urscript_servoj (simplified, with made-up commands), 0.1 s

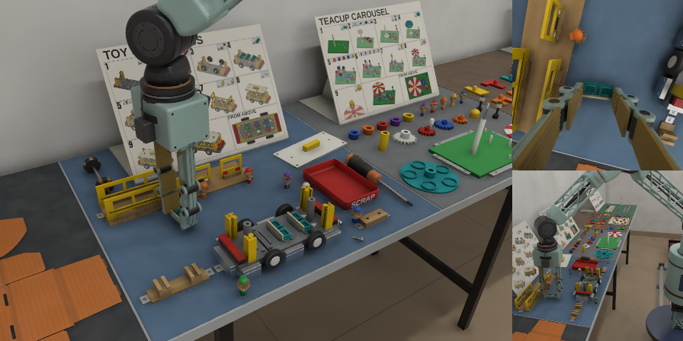R joints 50 49 80 0 51 119, 620 -698 40, 0 0 -100, -19 98 0, 51. Torso joints 22. Base. Camera 860 -19 579, -44 -72 -54, -86 51 2
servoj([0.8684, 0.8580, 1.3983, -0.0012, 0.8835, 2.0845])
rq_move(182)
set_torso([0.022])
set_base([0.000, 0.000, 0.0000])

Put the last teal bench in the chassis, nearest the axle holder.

servoj([0.8673, 0.8237, 1.3928, -0.0012, 0.9226, 2.0898])
rq_move(196)
set_base([0.000, 0.000, 0.0002])
